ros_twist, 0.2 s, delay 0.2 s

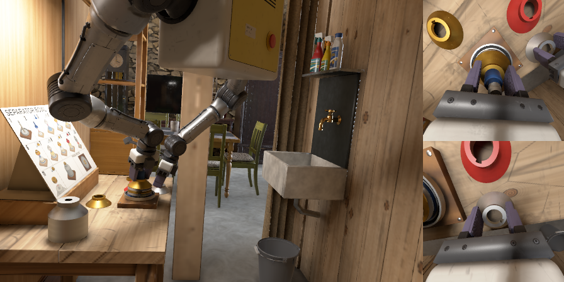R 433 -255 38, 29 20 -94, 58 -82 0, 45. L 398 -111 103, 34 -7 -94, -21 -98 0, 45. Base. Camera -402 655 404, 54 -83 -14, -83 -55 7

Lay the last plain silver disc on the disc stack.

right_twist: {linear: {x: 0.000, y: 0.002, z: -0.001}, angular: {x: 0.00, y: 0.00, z: 0.00}}
right_gripper: {position: 0.035}
left_twist: {linear: {x: 0.000, y: 0.000, z: 0.000}, angular: {x: 0.00, y: 0.00, z: 0.00}}
left_gripper: {position: 0.061}
cmd_vel: {linear: {x: 0.000, y: 0.000}, angular: {z: 0.00}}
